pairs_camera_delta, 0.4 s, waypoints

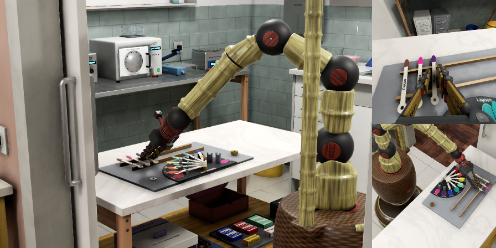R -143 115 2093, -43 48 76, 82 -15 56, 21. Camera 648, -1 -97 -24

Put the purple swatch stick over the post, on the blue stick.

position x=+0 y=+0 z=+0 rotation rx=-0.4 ry=-0.1 rz=-0.1 grip=-14
